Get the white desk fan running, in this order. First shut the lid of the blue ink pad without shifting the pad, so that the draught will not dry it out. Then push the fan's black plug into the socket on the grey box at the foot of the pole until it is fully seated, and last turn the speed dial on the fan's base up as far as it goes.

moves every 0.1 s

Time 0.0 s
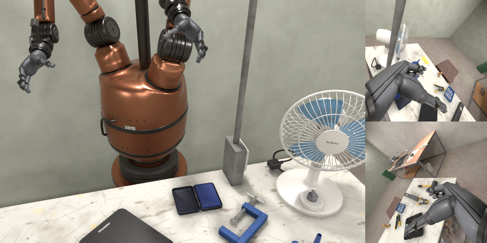C533 R398595458563515424427543448080t513490603i518589604m503590605r489590602e388524559 L505566441467529410410461521081t513510603i518411604m503411605r489410602e508522559

hold
R500502500 L500502500
R500508500e500508500 L500508500e500508500
R500516500e500517501 L500516500e500517500
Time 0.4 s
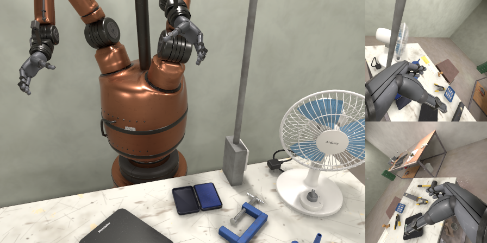C533 R398598458563515424426543448080t513490603i518589604m503590605r489590602e388525558 L505569441467529410410461521081t513510603i518411604m503411605r489410602e508523559

R500523500e500522499 L500523500e500522500
R500526500e499523496 L500527500e497521498
R501524500e499522498 L500524500e498521499
R500522500e500521500 L500521500e500521500
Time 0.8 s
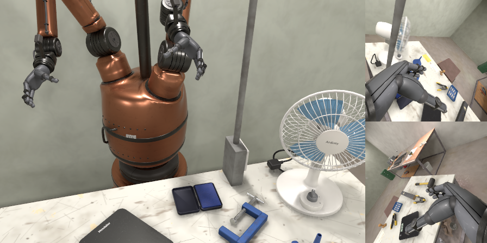C533 R398608458563515424427543448080t513490603i518589604m503590605r489590602e387535557 L505579441467529410410461521081t513510603i518411604m503411605r489410602e507532559

R500520501e500521500 L500520501e501521500
R500519500e500520501 L500520500e500521500
R500520500e500521501 L500520500e500521500
R500519500e500520501 L500519500e501521501
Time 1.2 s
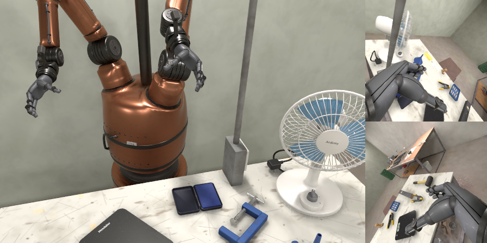C533 R398617458563515424427543448080t513490603i518589604m503590605r489590602e387544557 L505588441467529410410461521081t513510603i518411604m503411605r489410602e508541559

R500514500e502519505 L500514500e503522502
R500506500e502511505 L500506500e503514502
hold
hold
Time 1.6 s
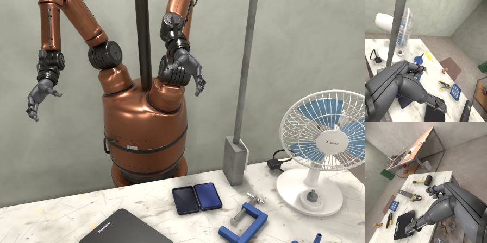C533 R398620458563515424427543448080t513490603i518589604m503590605r489590602e388549559 L505591441466529410410461521081t513510603i518411604m503411605r489410602e509547559

hold
hold
hold
Li499500500m500504500r500501500
Li498500500m500524497r500515501
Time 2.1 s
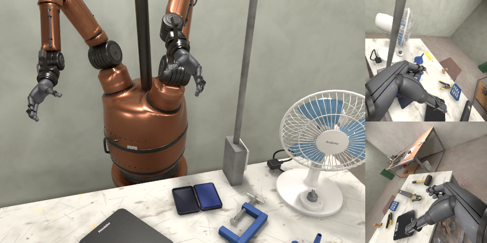C533 R398620458563515424427543448080t513490603i518589604m503590605r489590602e388549559 L505591441467529410410461521081t513510603i517411604m503413605r489411602e508547559

Li496500500m501545480r500540492
Li496500500m501545466r502553468
Lm501528462r502539454
Lr502517463
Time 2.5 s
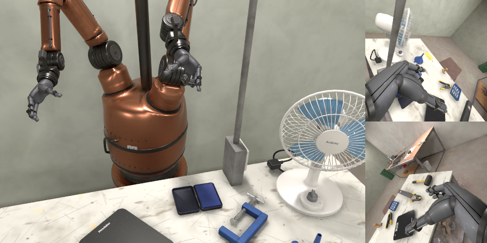C533 R398620458563515424427543448080t513490603i518589604m503590605r489590602e388549559 L505591441467529410410461521061t513510603i513412604m504462569r491466566e508547559

hold
Lm501501496r500500494
hold
Ri499500500m500496500r500499500 Lr500500499
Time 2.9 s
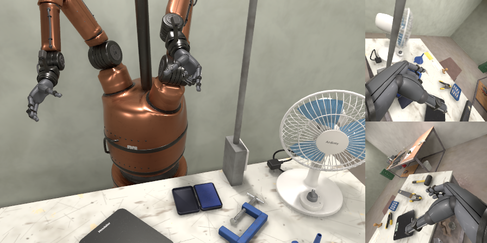C533 R398620458563515424427543448080t513490603i518589604m503590605r489590602e388549559 L505591441467529410410461521060t513511603i513412604m505463562r491466555e508547559

Ri498500500m500476497r500485501
Ri496500500m501455480r501459492
Ri496500500m502455466r502447467
Rm501472462r502462457
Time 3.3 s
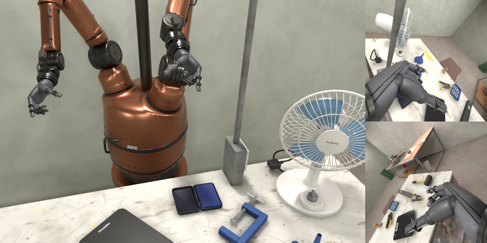C533 R398620458563515424427543448063t513490603i514589604m504542581r490540584e388549559 L505591441467529410410461521060t513511603i513412604m506464562r491466556e508547559

Rr502483465
hold
Rm500499496r500499494
R501501499t500504501i500496501r500501496 L501501500t500496501i500504501
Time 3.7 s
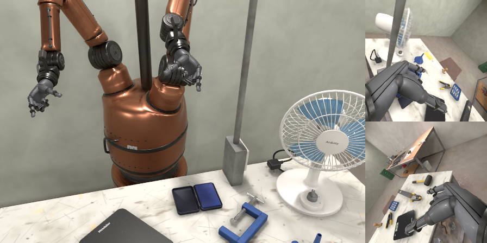C533 R398620458563515424427543448060t513490603i513587604m505537563r492533558e388549559 L505591441467529410410461521060t513511603i513413604m506464562r491466556e508547559

R512507495499496501500i500495501 L501506499503504495500t500488501i500512501
R524515489498492502500t500506501i500495501 L501512497507508490500t500487501i500512501
R531519485498490502500t500507500i500498499r500500499 L500516495509510487500t500487500i500509499
R532519484498490502500t500506500i500501499 L500517495509511487500t500489500i500508499
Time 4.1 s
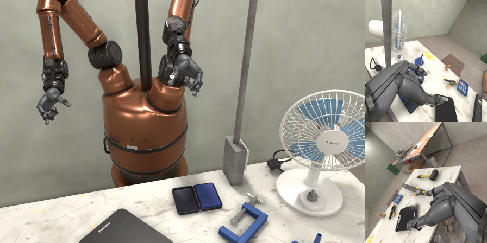C533 R408626453571515431432540438047t513497604i513578607m505537562r492534556e386551550 L505597440462543418408472528038t513496604i513426605m506464562r491466556e510546556

R532519485498490502500t500505500 L500516497509511487500t500487500i500510500
R532519486498490502500t500506500 L501516497509510487500t500487500i500512500
R531519485498490502500t500506500 L500516496509510487500t500489500i500512500
R531519485497490502500t500505500i500507498 L500516496509511487500t500492500i500512500
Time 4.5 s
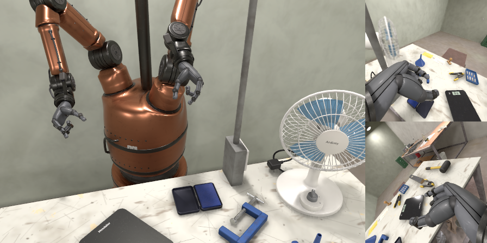C533 R422634447580515442441536428040t513504604i513577607m505537562r492534555e386558535 L505604439460561431409485540018t513482605i513440605m506464562r491466556e513545551

R532519485497490502500t500505500i500508498 L500517496509511487500t500492500i500505500
R532519485498490502500t500504500e509518469 L500517496508510487500t500497500i500505500
R531519485498490503500t500504500 L500519496508510487500t500496500
R531519485498490503500t500504500 L499520496509510487500t500498499i500505499
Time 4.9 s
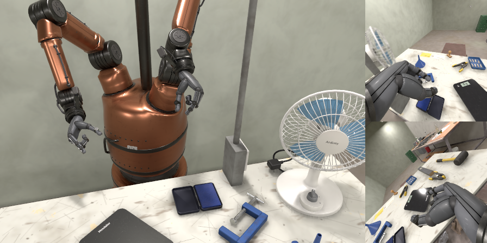C533 R436643440587517454451531418039t513508604i513584606m505537562r492534555e389566522 L505613437464576446415497552009t513477605i513446606m506464562r491466556e515544544

R531519485498490502500 L499521496509510487500t500498500i500501500
R532519485498490502500t500503500 L499523496509510488500
R532519486498490502500t500503500 L499525496509511488500
R532519486498490502500e513523477 L499525496509511487500
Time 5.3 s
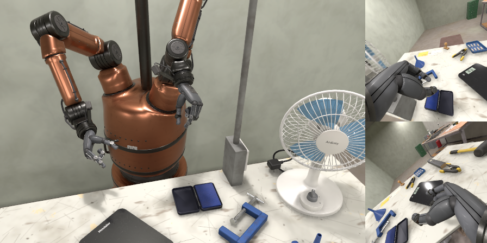C533 R450651434593518468464527411036t513512604i513584606m505537562r492534555e393575511 L505623436473588462424504565008t513475605i513447606m506464562r491466556e517543534

R532519485498490502500e515523478 L499526496509510487500
R532519485498490502500t500499500i500499500e515525479 L499528496509510487500
R531519485498490502500t500503500i500495501m500500499r500500499 L499530496509510487500
R531518485497490503500t500501500i500497500m501500500r500499500 L499531497509510487500
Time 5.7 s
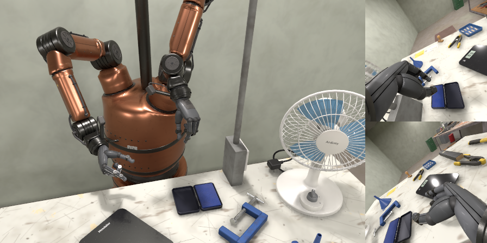C533 R463660428596520482477523405031t513513604i513578607m505537562r492534555e399586502 L504636435487597478437509577007t513475605i513447606m506464562r491466556e519544520

R532518485497490503500i499501499r500499500 L498533497509510487500
R532518485498490502500t499501500m500500501r500500501 L498534496509511488500
R532519485498490502500t500501500 L498535496509511488500
R532519485498490502500t500502500i500504498e524530487 L498536497509510487500
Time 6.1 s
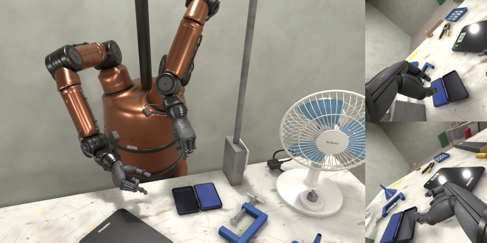C533 R477668421597523496491519402030t513514604i512577607m505537563r492534556e405599495 L504651434503600492452509587007t513475605i513447606m506464562r491466556e520548503

R532519486498490502500t500503500i500503498 L498536497508510487500
R531518486498491502500t500503500i500508498 L499536497508510487500
R520511491499494501500t500503500 L498537497509511487500
R507503497t500503500 L498536497509511487500e500528460
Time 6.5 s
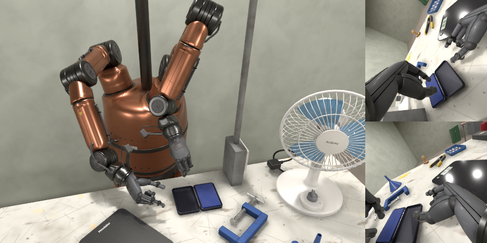C533 R488674417597525506502517402029t513518604i512582606m505537563r492534556e416611491 L504667432522598502468505594007t513475605i513447606m506464562r491466556e520558485

L498536498509510487500e498530462
Rt500503500 L499535498508509488500
R500500500 L499523498505507492500
Rt500502500 L499508500502503497500
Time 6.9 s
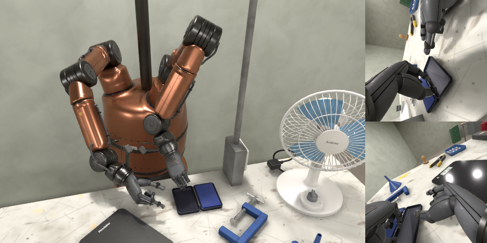C533 R488674417597525506502517402027t513521604i512584606m505537563r492534556e416611491 L504678431537593508479500598007t513475605i513447606m506464562r491466556e518569471

Rt500502500
hold
Rt499502500
hold
Rt500502500
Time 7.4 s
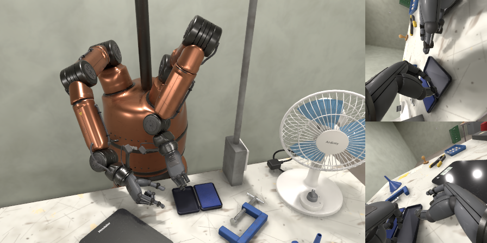C533 R488674417597525506502517402024t512523604i512584605m505537563r492534556e416611491 L504678432537593508479500598007t513475605i513447606m506464562r491466556e518569471

Rt500502500
Rt500502500
Rt500502500
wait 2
Rt500501499i500497501m500500499r500500499
Rt500501500i500498500m500500499
Ri500497500m500500499
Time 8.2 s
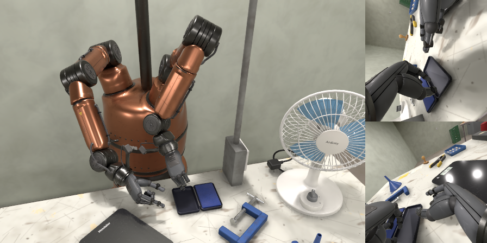C533 R488674417597525506502517402020t513526604i512581606m505537562r492534555e416611491 L504678432537593508479500598007t513475605i513447606m506464562r491466556e518569471

Ri500499499m500500501
Rt500501500i500501499m500500501
Rt500502500i500503498
Ri500503498
Rt500502500i500508498
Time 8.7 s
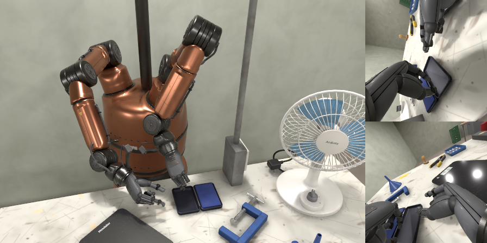C533 R488674417597525506502517402016t513528604i513577607m505537563r492534555e416611491 L504678432537593508479500598007t513475605i513447606m506464562r491466556e518569471

Rt500502500
Rt500502500
Rt500502500
Rt500502500
Rt500502500
Rt500502500
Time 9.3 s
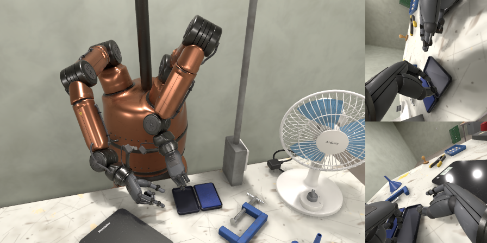C533 R488674417597525506502517402015t513532604i513583606m505537563r492534555e416611491 L504678432537593508479500598007t513475605i513447606m506464562r491466556e518569471

Rt500502500
Rt499503500
hold
Rt500503500
Rt500503500
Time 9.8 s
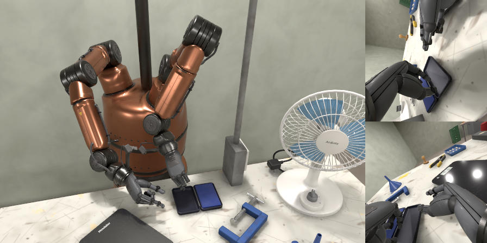C533 R488674417597525506502517402012t513535604i513583606m505537563r492534555e416611491 L504678432537593508479500598007t513475605i513447606m506464562r491466556e518569471

Rt501503499i500497501m500500499
Rt500501500i500499500
Rt500501500i500498499
Ri500500499
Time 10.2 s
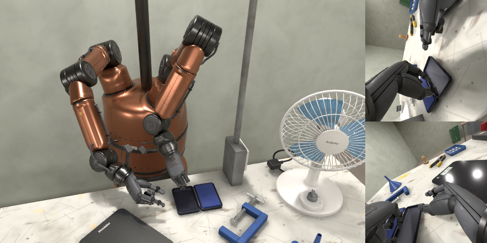C533 R488674417597525506502517402008t513537604i513579607m505537562r492534555e416611491 L504678432537593508479500598007t513475605i513447606m506464562r491466556e518569471

Ri500501499m500500501
Ri500502498
hold
Rt500502499i500504499
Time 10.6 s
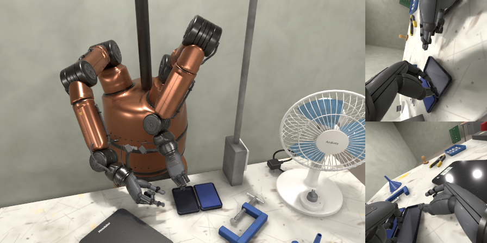C533 R488674417597525506502517402008t513537604i513579606m505537563r492534555e416611491 L504678432537593508479500598007t513475605i513447606m506464562r491466556e518569471

Rt500508497i500496501m500500498r500500499
Rt500499500i500496500m500500499r500500501
Ri500498499r500500501
Rt500496502i500501499m500500501
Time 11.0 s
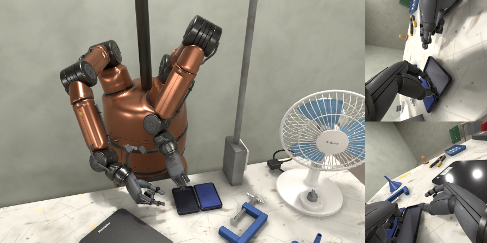C533 R488674417597525506502517402006t513538604i513577606m505537562r492534556e416611491 L504678432537593508479500598007t513475605i513447606m506464562r491466556e518569471

Ri500498499
Ri500495500
Ri500495500
Ri500494500
Ri500495500
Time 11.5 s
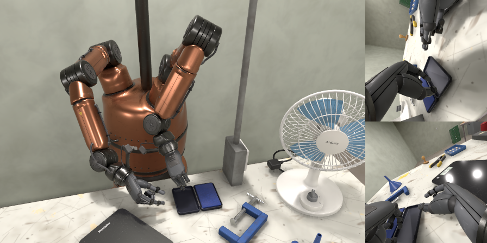C533 R488674417597525506502517402004t513537605i513572605m505537562r492534556e416611491 L504678432537593508479500598007t513475605i513447606m506464562r491466556e518569471

Ri500495500
Ri500495500
Ri500495500
Ri500495500
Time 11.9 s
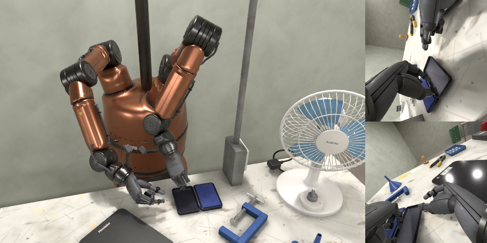C533 R488674417597525506502517402001t513537605i513565605m505537562r492534556e416611491 L504678432537593508479500598007t513475605i513447606m506464562r491466556e518569471

Ri500495500
Ri500495500
Ri500495500
Ri500495500
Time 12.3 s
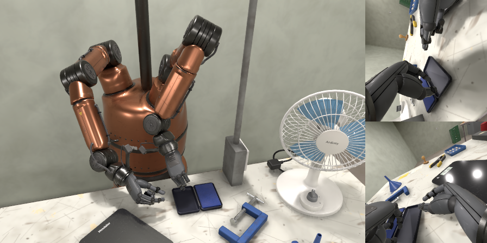C533 R488674417597525506502517402000t513537605i513560605m505537562r492534556e416611491 L504678432537593508479500598007t513475605i513447606m506464562r491466556e518569471

Ri500495500
Ri500495500
Ri500495500
Ri500495500
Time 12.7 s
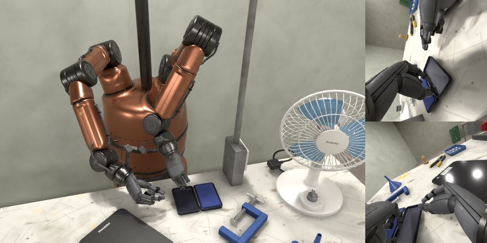C533 R488674417597525506502517402000t513537605i513554605m505537562r492534556e416611491 L504678432537593508479500598007t513475605i513447606m506464562r491466556e518569471

Rt500494500i500495500 L495502504t500499500i500501500
Rt500495499i500498499 L487506510500501500500
Rt500494500i500497500 L485510512
Rt500497500 L491512508
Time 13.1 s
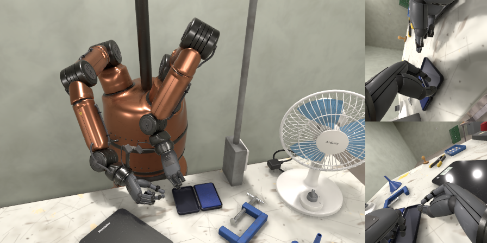C533 R488674417597525506502517402000t513533604i513550605m505537562r492534556e416611491 L500680435537593507480500598006t513475605i513448606m506464562r491466556e516571469

L497510503
hold
Ri500499500
hold
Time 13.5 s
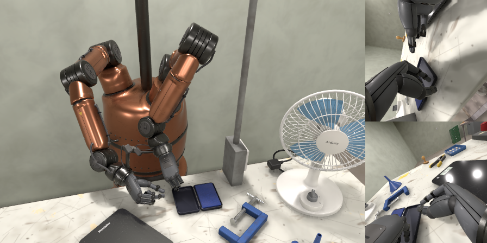C533 R488674417597525506502517402000t513531604i513548606m505537562r492534556e416611491 L499683435537593507480500598006t513474605i513448606m506464562r491466556e515574467

L500500500
hold
L500502500
L500503500
L500503500
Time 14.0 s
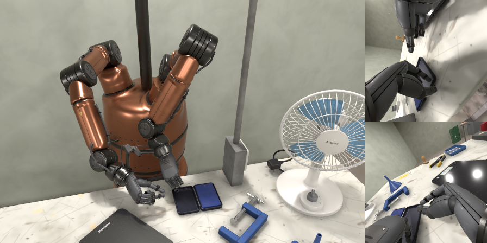C533 R488674417597525506502517402000t513531604i513548606m505537562r492534556e416611491 L499684435537593508480500598006t513474605i513448606m506464562r491466556e515574466

L500502500
L500499500
hold
L500500501
L500500501
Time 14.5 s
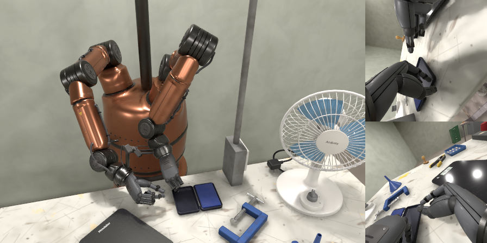C533 R488674417597525506502517402000t513531604i513548606m505537562r492534556e416611491 L499684435537593507480500598006t513474605i513448606m506464562r491466556e515575466

hold
hold
L500500500500501500500
Lt499495500i500505500
hold
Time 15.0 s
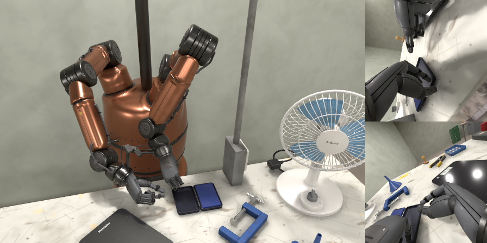C533 R488674417597525506502517402000t513531604i513548606m505537562r492534556e416611491 L499684435537593507481500598005t513474605i513448606m506464562r491466556e515574466

Lt500494500i501506500
Lt500494500i501507500
Lt500495500i501507499
Lt500495500
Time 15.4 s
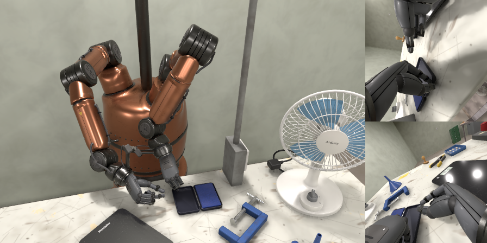C533 R488674417597525506502517402000t513531604i513548606m505537562r492534556e416611491 L499684435537593507481500598000t513467605i514454606m506464562r491466556e515574466

Lt500497498i501505498m500500499r500500499
Lm500500498r500500498
Lm500500497r500500497
hold
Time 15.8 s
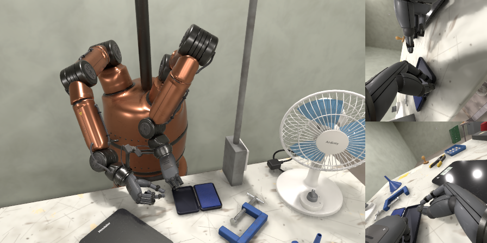C533 R488674417597525506502517402000t513531604i513548606m505537562r492534556e416611491 L499684435537593507481500598000t513467604i514455606m506463560r491466553e515574466

hold
L501495501498500507500
L503491501497500515500
L505490501496500518500
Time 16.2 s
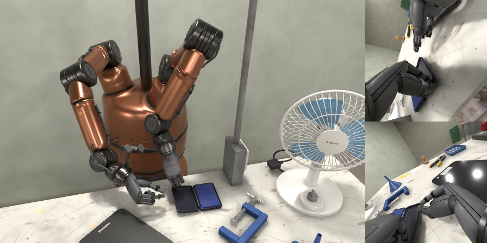C533 R488674417597525506502517402000t513531604i513548606m505537562r492534556e416611491 L499682435523597505481500598000t513468604i514455605m506464559r491466553e519571470

L506491500496500518500
L505491500496500518500
L506491501496500518500
L507491502496500518500
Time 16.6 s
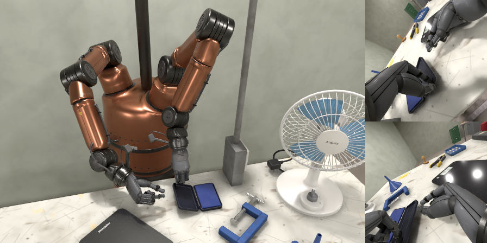C533 R488674417597525506502517402000t513531604i513548606m505537562r492534556e416611491 L501679436497600499481500598000t513468604i514455605m506464559r491466553e528566479

L508492501496500518500
L508493501496500518500
L508493502496500518500
L509493502495500518500
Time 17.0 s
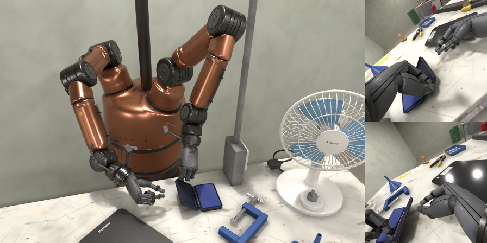C533 R488674417597525506502517402000t513531604i513548606m505537562r492534556e416611491 L503676436470595494481500598000t513468604i514455605m506464559r491466553e538565488

L509494502495500518500t501496499i500503499m500500499r500499499
L509496502496500518500
L509496502496500517500
L507497501497500511500
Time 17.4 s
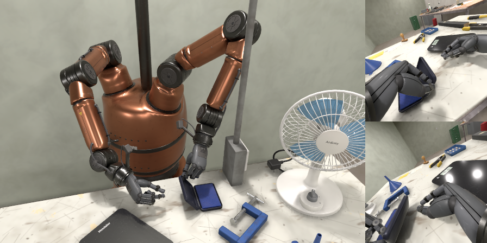C533 R488674417597525506502517402000t513531604i513548606m505537562r492534556e416611491 L506673437448585490481500598000t513468604i514455605m506463558r491465552e552571497

hold
hold
hold
hold
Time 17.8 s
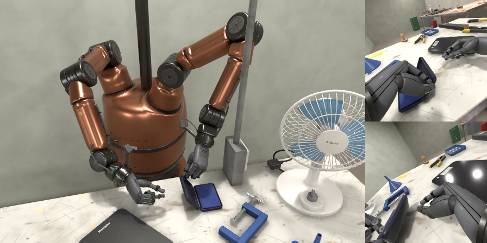C533 R488674417597525506502517402000t513531604i513548606m505537562r492534556e416611491 L506673437446584489481500598000t513468604i514455605m506464558r491465552e555573499

hold
hold
R513503500
R526506500
R530507500
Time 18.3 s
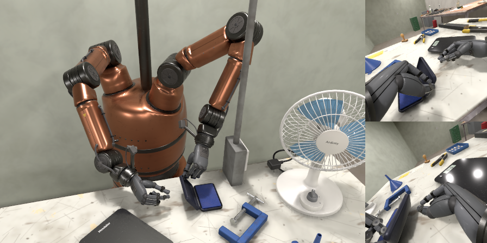C533 R493675417597525506502517402000t513531604i513548606m505537562r492534556e420613490 L506673437447584489481500598000t513468604i514455605m506464558r491465552e555573499

R526504500
R520499501
R514496502 Lt500497499i500502499
R507496501 Lt500499500i500501500
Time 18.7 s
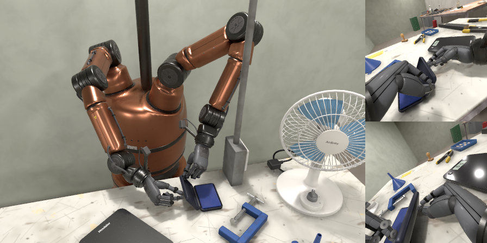C533 R502676417597525506502517402000t513531604i513548606m505537562r492534556e425615490 L506673437447584489481500598000t513468604i514455605m506464558r491465552e555573499

Lt500501500i500499500
Lt500503500i500497500
Lt500505500i499495500
Rt500499500
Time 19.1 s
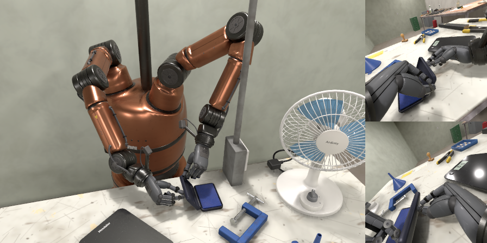C533 R503675417597525506502517402000t512532604i513548606m505537562r492534556e426615490 L506673437447584489481500598000t513470604i514453605m506464558r491465552e555573499

Lt500502500
Li500498500
L501498500t500501500i499496500m500500501r500500501
L507489502501499499500m500500502r500501502
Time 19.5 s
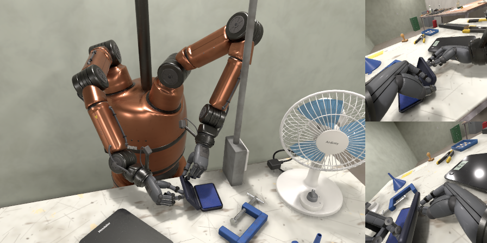C533 R503675417597525506502517402000t512531604i513548606m505537562r492534556e426615490 L506673437447584489481500598004t513472604i513448605m506464559r491465552e555573499

L512481503503499498500r500501503
R500499501 L511479505508497495500t500501500i500499500m500500502
R501499501500500501500 L507482505513496491500m499500502r500500502
R505495501499500506500 L503483505515496489500i500501500
